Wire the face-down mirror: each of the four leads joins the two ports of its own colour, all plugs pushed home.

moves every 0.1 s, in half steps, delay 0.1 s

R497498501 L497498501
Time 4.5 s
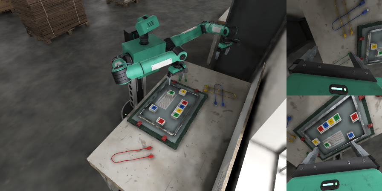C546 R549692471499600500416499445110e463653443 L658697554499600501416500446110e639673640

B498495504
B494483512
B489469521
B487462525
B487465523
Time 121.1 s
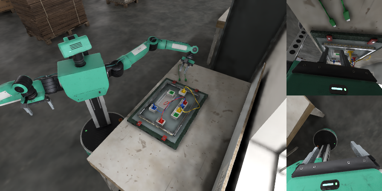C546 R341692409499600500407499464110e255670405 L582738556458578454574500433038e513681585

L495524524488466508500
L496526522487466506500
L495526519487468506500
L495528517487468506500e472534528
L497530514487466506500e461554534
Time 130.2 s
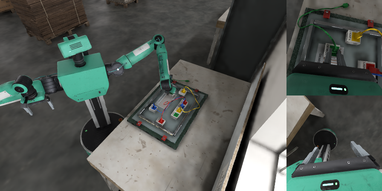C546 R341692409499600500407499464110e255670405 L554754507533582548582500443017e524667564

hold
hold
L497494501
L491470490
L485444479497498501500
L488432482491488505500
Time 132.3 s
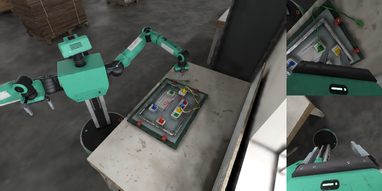C546 R341692409499600500407499464110e255670405 L570727524499600503599500516038e504661587

L525502534479472494500
L525502534480472492500
L524504533480472490500
L524506533481472488500
L524508533481472488500
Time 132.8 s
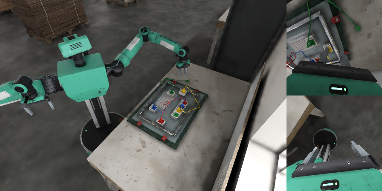C546 R341692409499600500407499464110e255670405 L578728533508598483590500543038e497664594

L524508533481470488500e475524526
L524510531482470486500
L524514531482472484500
L524514533484472485500
L522516532485472483500
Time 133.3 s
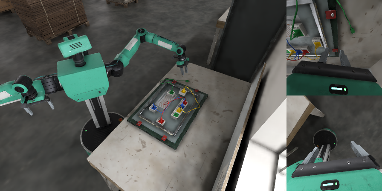C546 R341692409499600500407499464110e255670405 L586731542526592471575500566038e489670601

L522518530485472483500
L521520530485472483500
L519520527488474482500e484482502
L516520526491476484500e498428478
L514522525491476484500e515392450
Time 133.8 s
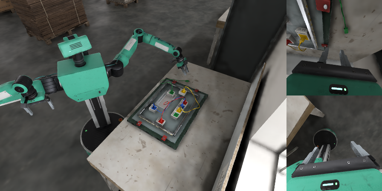C546 R341692409499600500407499464110e255670405 L593737550548582468555500584038e484671604

L516526526490474481500e531392433
L518532526491470479500e545414425
L518536526494470478500
L515540523494472478500
L510540517495474481500e558490445
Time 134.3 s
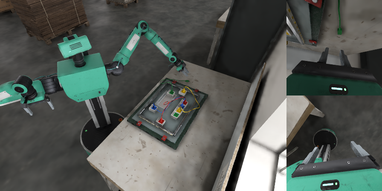C546 R341692409499600500407499464110e255670405 L598746556568570477532500595038e493646587

L506536511497478481500e546508464
L503532510500482485500e537518478
L500524506500488489500e523518490
L499508502500494496500e510506495
L498500499
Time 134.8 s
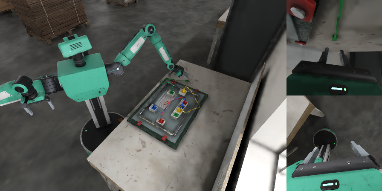C546 R341692409499600500407499464110e255670405 L600757559581558490513500599038e504648578

hold
hold
hold
L497516497501500498492
L497534492
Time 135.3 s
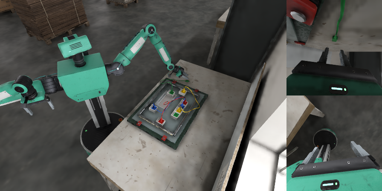C546 R341692409499600500407499464110e255670405 L600758558581558490512500599038e505648578

L498538493498502499500
L498532499
L497524503500500500500
L497514501
L498504499
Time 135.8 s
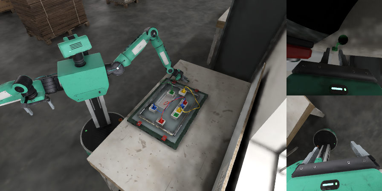C546 R341692409499600500407499464110e255670405 L600767557581557489513500599030e509655578

L497500501
hold
L497498501500500500470
hold
hold
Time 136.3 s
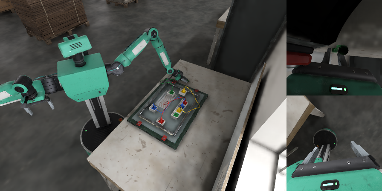C546 R341692409499600500407499464110e255670405 L600768557581557490513500599017e510656578

hold
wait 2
L496468494500508504500
L493440486502516512500
L486426475503522519500
L482428463505528521500
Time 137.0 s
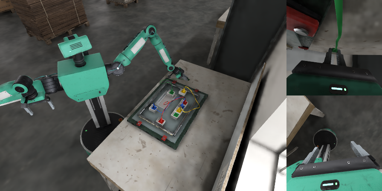C546 R341692409499600500407499464110e255670405 L599760555577562484521500598017e506651579

L482436454506530522500
L480444451506530522500
L479450449507530520500
L477454448510530519500
L476458446512530520500
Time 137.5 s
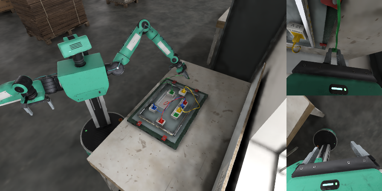C546 R341692409499600500407499464110e255670405 L594743541556578470547499588017e495643583

L477462444512530520500
L479466444512528518500
L479470444514528518500
L477474444515530517500
L475474443516530515500
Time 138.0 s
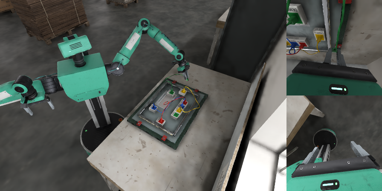C546 R341692409499600500407499464110e255670405 L587734525532590469570500571017e496640579

L477476444516530515500
L477480444518528516500
L477482444519528512500
L475482443520530510500
L475484443520530510500
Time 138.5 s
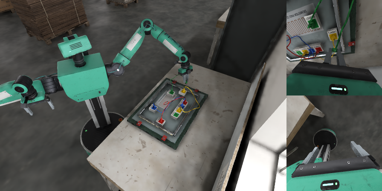C546 R341692409499600500407499464110e255670405 L581729509512597480588499548017e503637570

L475486443520528510500
L476488441520528508500
L476490441521530506500
L476492441521530506500
L474494440522530504500e526492433
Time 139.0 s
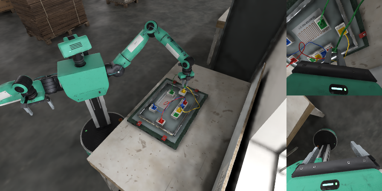C546 R341692409499600500407499464110e255670405 L574726493501600499598500521017e511635556

L474496440521528502500e522490429
L474498440521528502500e519492426
L475500438522530500500
L475502438522530498500
L475504438520528497500
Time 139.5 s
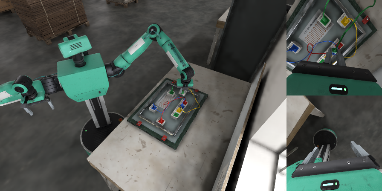C546 R341692409499600500407499464110e255670405 L567726475502598520600500492017e516633536

L475508438520528497500
L472514435521530495500e511508416
L473520433522530494500e520526426
L474528436520530493500e522532429
L475536438520530493500e522538429
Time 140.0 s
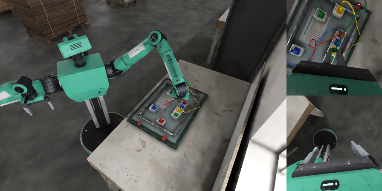C546 R341692409499600500407499464110e255670405 L560731457514591538594500465017e519634514

L477544448518528492500e523546436
L482548458514524491500e517542440
L488546476512520492500e514536454
L494542489509516493500e514534469
L498526499e510522487
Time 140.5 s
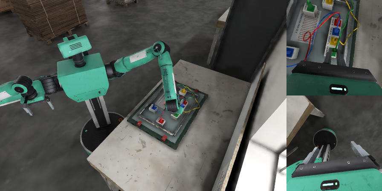C546 R341692409499600500407499464110e255670405 L556744446531583547583500444017e524645497

hold
hold
L497496501
hold
hold
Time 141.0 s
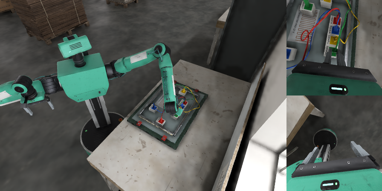C546 R341692409499600500407499464110e255670405 L556746446533582547582500443017e525647496

hold
L497510503
L492522503502498501500
L494520504
L497512501
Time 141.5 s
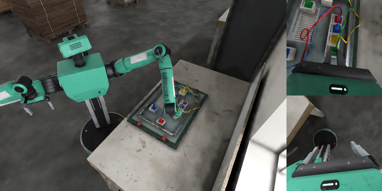C546 R341692409499600500407499464110e255670405 L555749446532582548583501444017e526648495

L499508502
L499508504
L497508501
L497508501
L499508502
